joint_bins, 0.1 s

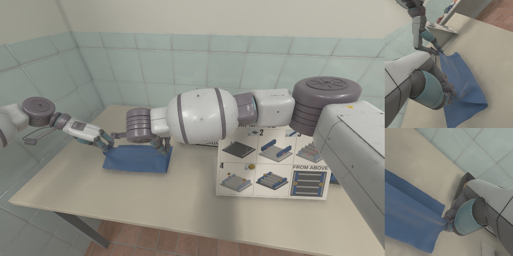R joints 113 10 -100 107 50 -92 100, 632 176 100, -1 -10 -100, 100 -2 -1, 0, tips 18 52 154, 29 63 155, 6 62 155. L joints 92 81 -79 98 134 -59 -96, 624 430 97, 24 -18 -96, 2 98 -18, 0, tips 17 -50 153, 32 -58 154, 6 -64 156. Torso joints 461. Base. Head 6 40. Camera 210 8 590, 76 7 -64, 10 -100 0

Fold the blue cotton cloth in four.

127 126 127 122 128 129 124 0 128 128 128 128 128 128 128 128 128 128 124 128 123 127 127 129 1 128 128 128 128 128 128 128 128 128 128 128 128 128 128 128
